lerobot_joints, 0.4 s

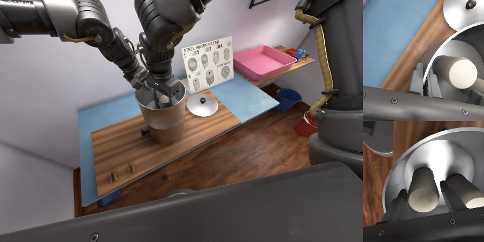R joints 135 -4 -129 102 -40 35 -114, 473 -14 260, 0 0 -100, 75 66 0, 61. L joints 116 15 -112 93 -55 15 -58, 596 55 253, 21 -27 -94, -77 -64 1, 4. Torso joints 721. Base. Camera 122 -13 608, 58 -11 -81, -19 -98 0
{"right_j1.pos": 135.0, "right_j2.pos": -4.4, "right_j3.pos": -128.9, "right_j4.pos": 102.5, "right_j5.pos": -39.6, "right_j6.pos": 35.5, "right_j7.pos": -113.7, "right_grip.pos": 56, "left_j1.pos": 116.5, "left_j2.pos": 15.1, "left_j3.pos": -112.3, "left_j4.pos": 92.9, "left_j5.pos": -55.0, "left_j6.pos": 15.1, "left_j7.pos": -57.7, "left_grip.pos": 4, "t1.pos": 721.2, "forward.pos": 0.0, "left.pos": 0.0, "turn_left.pos": 0.0}

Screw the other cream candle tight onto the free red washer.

{"right_j1.pos": 135.3, "right_j2.pos": -4.5, "right_j3.pos": -129.4, "right_j4.pos": 102.6, "right_j5.pos": -38.9, "right_j6.pos": 35.6, "right_j7.pos": -141.9, "right_grip.pos": 56, "left_j1.pos": 116.5, "left_j2.pos": 14.9, "left_j3.pos": -112.3, "left_j4.pos": 92.8, "left_j5.pos": -55.1, "left_j6.pos": 15.0, "left_j7.pos": -57.3, "left_grip.pos": 0, "t1.pos": 720.6, "forward.pos": -0.1, "left.pos": 0.0, "turn_left.pos": 0.0}
